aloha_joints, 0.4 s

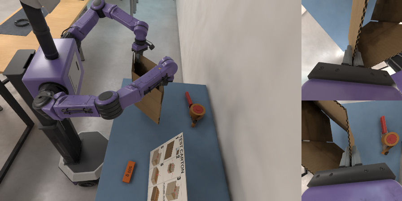R joints 108 22 76 67 101 87 -73, 604 -33 333, 1 41 -91, 100 -3 0, 9. L joints 128 46 60 102 88 102 -36, 486 198 329, -6 -5 -100, -78 -62 7, 7. Torso joints 796. Base. Camera 419 -774 1054, 11 64 -76, 99 -11 6
[2.242, 0.797, 1.042, 1.773, 1.531, 1.781, -0.630, 0.08, 1.889, 0.383, 1.327, 1.173, 1.755, 1.519, -1.278, 0.09, 0.796, 0.000, 0.000, 0.000]

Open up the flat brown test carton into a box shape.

[2.244, 0.792, 1.038, 1.772, 1.526, 1.784, -0.648, 0.00, 1.870, 0.298, 1.315, 1.010, 1.769, 1.636, -1.540, 0.00, 0.796, 0.000, 0.000, 0.000]
